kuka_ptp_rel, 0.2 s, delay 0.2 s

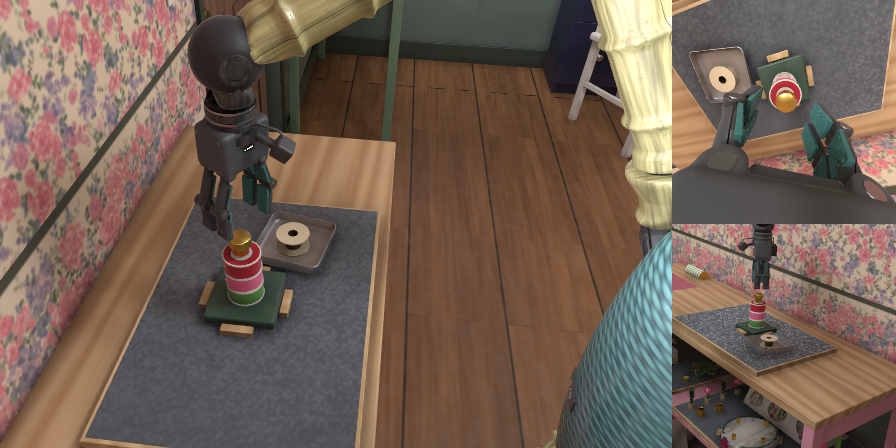R joints 153 10 36 97 -26 -66 60, 700 -5 204, 3 1 -100, 35 94 2, 63. Torso joints 417. Camera 380 549 730, 23 -72 -66, -95 -32 2

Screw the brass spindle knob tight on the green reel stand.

PTP_REL {A1 2.69, A2 4.14, A3 -0.41, A4 4.23, A5 -4.58, A6 3.83, A7 -4.38}
GRIP(89.7)
